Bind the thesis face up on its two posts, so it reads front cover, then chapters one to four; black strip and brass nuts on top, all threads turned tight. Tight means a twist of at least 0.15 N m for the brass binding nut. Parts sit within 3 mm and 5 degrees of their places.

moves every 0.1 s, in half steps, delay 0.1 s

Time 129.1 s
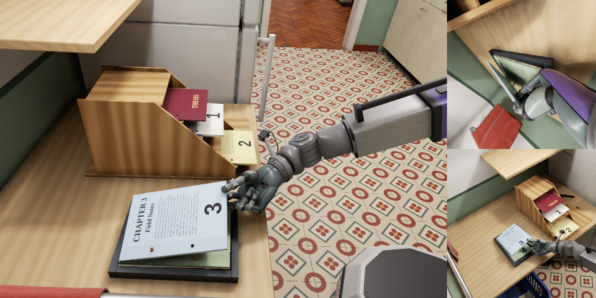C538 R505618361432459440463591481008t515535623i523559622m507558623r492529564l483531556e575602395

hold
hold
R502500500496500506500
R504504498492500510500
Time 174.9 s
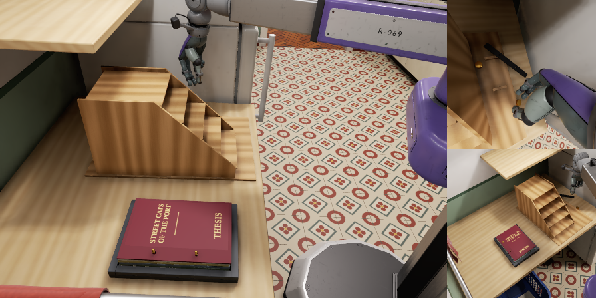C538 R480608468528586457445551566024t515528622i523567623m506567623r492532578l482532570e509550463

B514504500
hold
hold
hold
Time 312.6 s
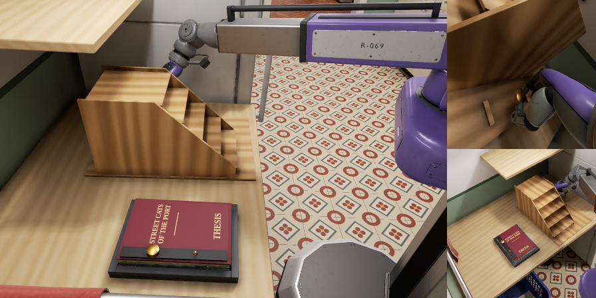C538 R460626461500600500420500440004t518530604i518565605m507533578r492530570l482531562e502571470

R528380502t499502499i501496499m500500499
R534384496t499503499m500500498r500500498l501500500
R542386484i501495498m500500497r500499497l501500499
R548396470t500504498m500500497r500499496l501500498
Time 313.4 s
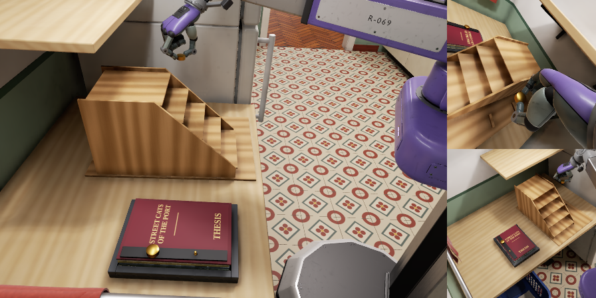C538 R474585452500600500420500440003t517530604i518565605m507532573r492529566l483530559e517537460

R534502388
R527514386
R523522386498494500500i501495498m500500499r500500498
R519528386498486500500
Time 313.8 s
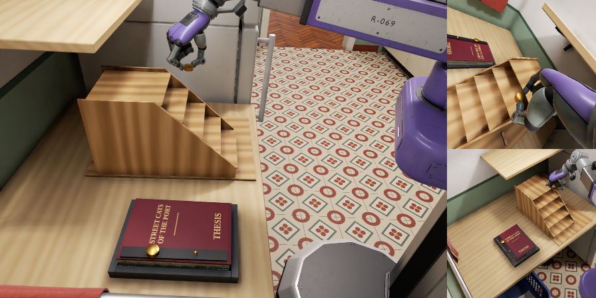C538 R481584430500600501420500440003t517530604i518565605m507533571r492529564l483530557e524537441

R517532386498470500500
R515536386500454500500
R514538388498444500500
R512540390498438500500
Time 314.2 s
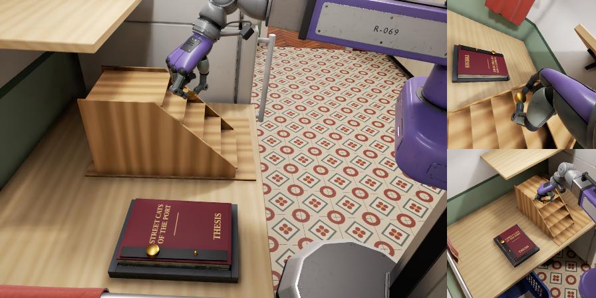C538 R484591407500600501432501426003t517530604i518565605m507533570r492529564l483530557e525542425

R512542388498432500500
R512542388498428500500
R510542390498424500500
R510544392498422500500
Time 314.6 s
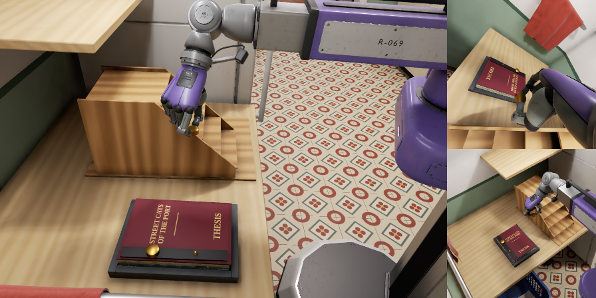C538 R486600384500600501472501404003t517530604i518565605m507533570r492529564l483530557e516549410

R510544394498418500500
R512544398498418498500
R510540404498418498500
R510538410498420498500
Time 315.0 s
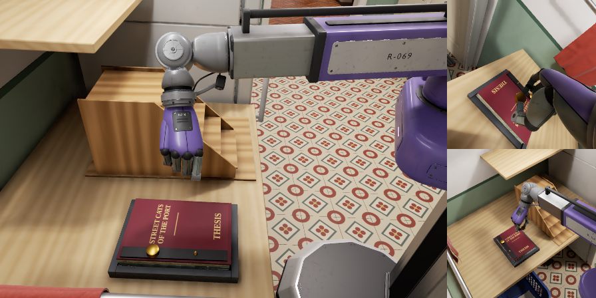C538 R488609362500600501527501404003t517530604i518565605m507533570r492529564l483530557e503557390

R512538412498418500500
R512538416498418500500
R512536424500424500500
R512532436500434498500
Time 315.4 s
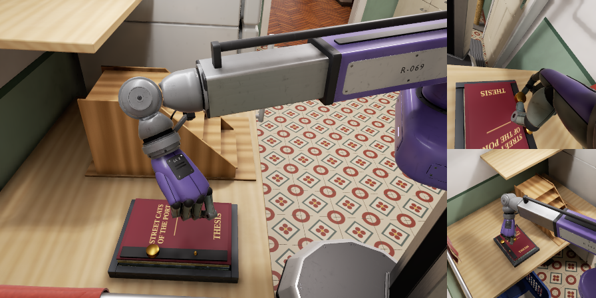C538 R490617344499600500574501433003t517530604i518565605m507533570r492529564l483530557e492564366

R510528460500454498500
R506526482500476500500
R502516496
R502504498498498500500t501503499i500497499m500500501r499500499
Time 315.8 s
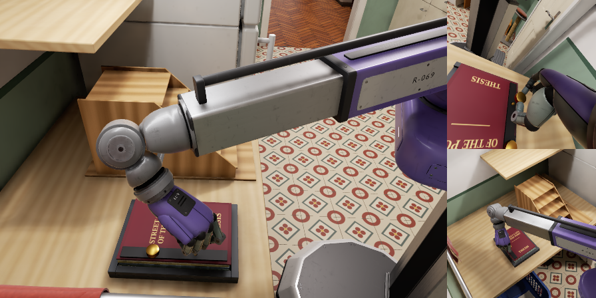C538 R492624335500600501593500462003t517530604i518565605m507533570r492529564l483530557e488570351

Rt501501499i500498499m500500503r499501501l501501503
Rm500500505r499501503l501501505
Rm500500505r500501504
Rm500501504l501500504
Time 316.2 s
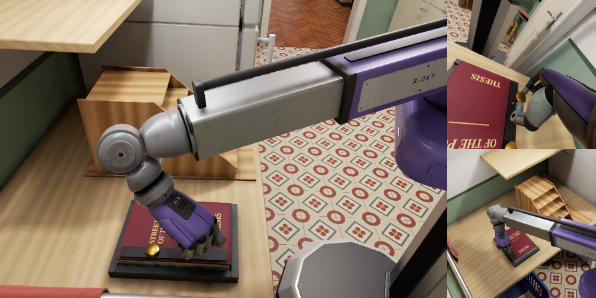C538 R492625334500600500593500463004t518530604i518565605m507533573r492529566l483531559e488571350

hold
hold
R500506500
R500516498
R498524498
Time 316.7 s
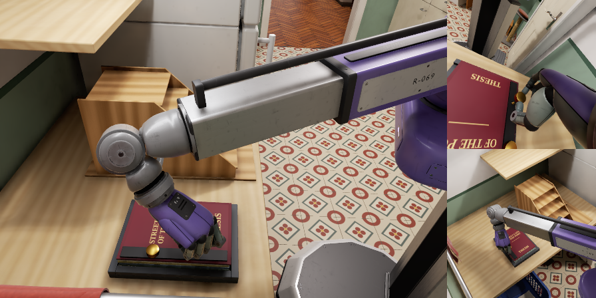C538 R492625334500600500593500463004t518530604i518565605m507534577r492530569l483531562e488571350

R500524498
R500518500
R500512500
R500510500
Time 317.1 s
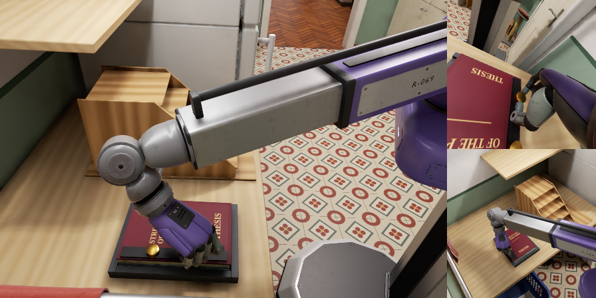C538 R491630334500600500593500463004t518530604i518565605m507534577r492530569l483531562e487575350

R502510502500502500500
R502506502500512500500
R500500502500526500500
R500498502500542502500
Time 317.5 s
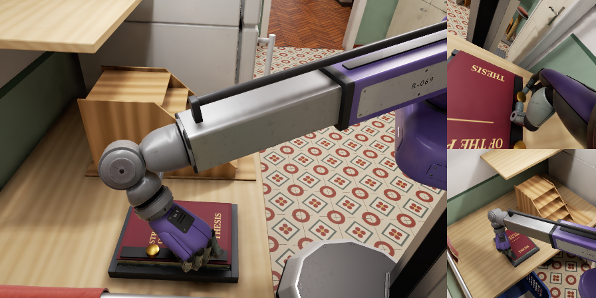C538 R491632334500600500592500460004t518530604i518565605m507534577r492530569l483531562e487577350

R500498504500554502500t499501500m500500501r499500500l500501502
R500498506500560500500
R498498506500564500500t500502499i501496498r500500499l501500501
R498498504498564500500m500500499r500499497l501500499
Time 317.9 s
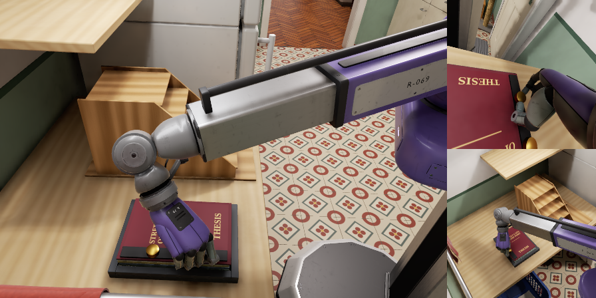C538 R491632334500600500573500432004t517531604i518565605m507534577r492530570l482531563e491577358

R498498506498564502500t501503499i501495498m500499497r500499496l501500498
R500498506498562502500m500499496r500499496l501500498
R500498506500562502500t501503499m500499496r500500496l501500498
R500498506500562500500m500500496r500500496l501500498
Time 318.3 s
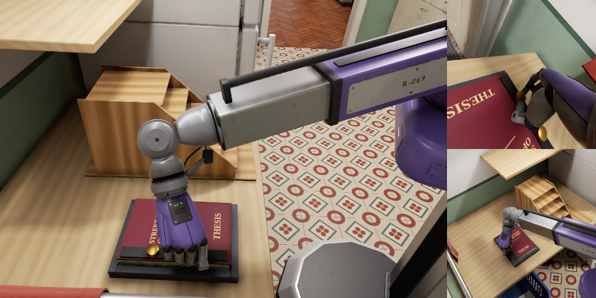C538 R490632334500600500538500407003t517531603i518565604m507533575r492529568l483531560e500577366

R500498506500564500500m500500497r500500496l501500498
R502498506498564502500
R502498506498564502500m500500498
R504498506500562502500
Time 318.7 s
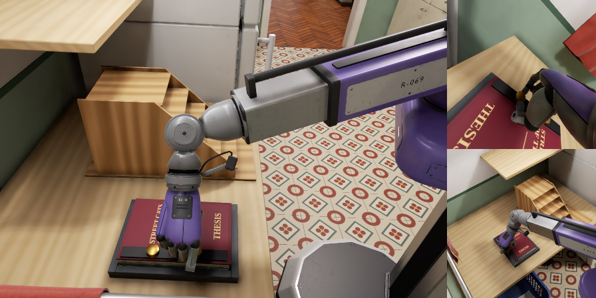C538 R490632335501600500495500400002t517531603i518564604m507533571r492529564l483531557e511576370

R504498506500562502500
R504498506500562502500
R504498504500562502500
R506498504500562502500t501504499i501494498l501500500
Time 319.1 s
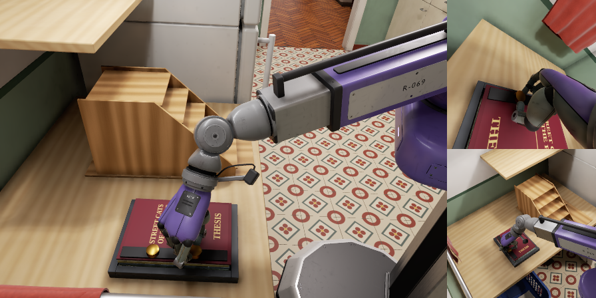C538 R490632336500600500453500412002t517532603i518564604m507533570r492529564l483531557e523576370

R506498504500564502500
R506498502500562502500
R506498502500562502500
R506498502502562500500
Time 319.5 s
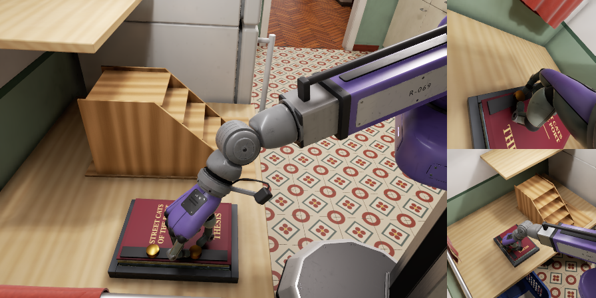C538 R490632337500600500420500439002t517532604i519564605m507533570r492529564l483530557e533576366

R506498500502564500500
R506498500502564502500
R506498500502562502500
R504498500502562502500
